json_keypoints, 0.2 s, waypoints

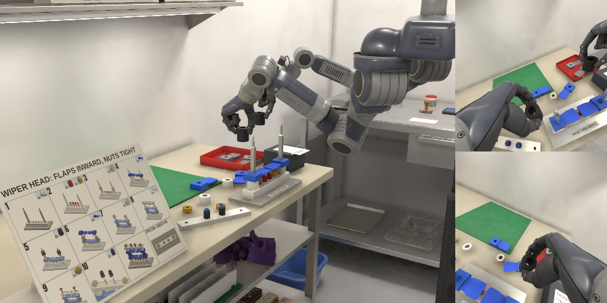R 599 -142 1119, -1 34 -94, 100 4 1, 29, tips 15 24 125, 24 67 126, 6 68 125, -10 41 57, -22 42 51. L 528 85 1122, 0 -34 -94, -100 1 0, 29, tips 15 -24 124, 24 -67 125, 7 -68 125, -10 -41 57, -21 -41 52. Base. Camera -304 1421 1509, 53 -80 -28, -83 -55 0
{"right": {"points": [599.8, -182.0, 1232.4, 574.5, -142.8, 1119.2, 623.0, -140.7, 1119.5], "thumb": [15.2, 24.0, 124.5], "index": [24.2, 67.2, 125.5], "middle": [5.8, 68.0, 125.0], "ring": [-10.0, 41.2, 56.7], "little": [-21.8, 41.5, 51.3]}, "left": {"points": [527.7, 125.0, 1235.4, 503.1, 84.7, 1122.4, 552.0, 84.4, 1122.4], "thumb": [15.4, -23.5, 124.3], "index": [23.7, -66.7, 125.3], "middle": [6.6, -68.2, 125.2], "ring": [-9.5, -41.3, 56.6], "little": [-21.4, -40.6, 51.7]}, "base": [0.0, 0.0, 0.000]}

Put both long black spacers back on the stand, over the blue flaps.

{"right": {"points": [557.7, -189.1, 1253.9, 537.7, -149.3, 1141.2, 571.3, -146.8, 1141.2], "thumb": [16.3, 37.1, 121.6], "index": [23.2, 59.7, 123.6], "middle": [6.5, 64.0, 124.4], "ring": [-10.4, 42.6, 55.8], "little": [-21.3, 41.0, 51.5]}, "left": {"points": [523.5, 96.6, 1255.8, 507.1, 55.2, 1143.1, 540.9, 55.2, 1143.2], "thumb": [15.6, -33.0, 122.3], "index": [23.3, -61.9, 124.3], "middle": [6.0, -62.7, 123.7], "ring": [-9.6, -41.2, 56.8], "little": [-21.2, -41.0, 51.4]}, "base": [0.2, 0.3, 0.000]}
